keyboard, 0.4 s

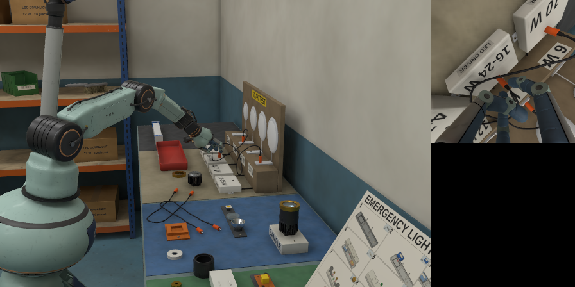R 5 612 2029, 58 70 41, 58 -71 40, 28, tips 0 28 102, 16 10 146, -17 9 146. Base. Camera 673, 0 27 96, 100 0 0

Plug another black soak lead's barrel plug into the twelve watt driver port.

> a9 r20 s6 x2 index -1 -1 0
